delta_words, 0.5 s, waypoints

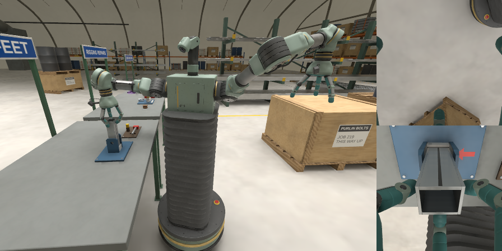R -407 332 888, 8 100 2, 43 -6 90, 46, tips 0 -38 147, 32 20 147, -15 10 142. L 566 157 780, 0 100 0, -97 0 23, 142, tips 0 82 147, 71 -41 147, -71 -41 147. Base. Camera 516, 0 37 93, 100 -1 0

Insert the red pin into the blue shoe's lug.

R up 58 tipaway 0 open 28t500491500i508503499m477513505 L right 0 B500500500
